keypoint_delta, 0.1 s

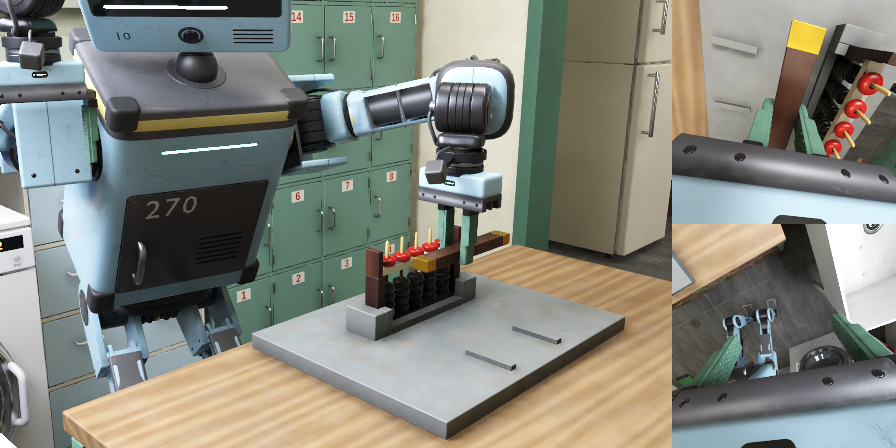R -376 176 962, 0 100 0, -84 0 -55, 110. L 175 327 1041, 0 100 -1, -71 1 71, 25. Base. Camera 476, 0 26 96, 100 -1 0

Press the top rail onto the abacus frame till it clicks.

L470479531516500484480500520 B500500500
